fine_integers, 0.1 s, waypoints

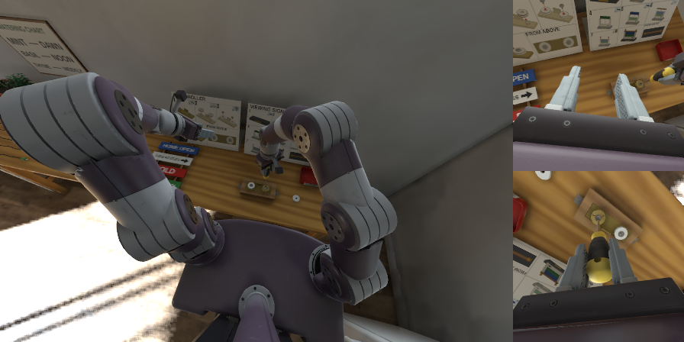R 406 48 228, 0 -1 -100, -70 71 -1, 31. L 419 298 408, 61 -27 -74, -41 -91 0, 50. Base. Camera 9 16 877, 51 10 -86, 20 -98 0
40600,4786,22762,11943,-29015,130,3071,41853,29803,40818,27418,-5866,10535,4973,0,0,0

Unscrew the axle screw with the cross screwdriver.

40540,4737,22751,4970,-30950,126,2148,41795,29774,40859,27493,-5961,10369,4973,20,2,2
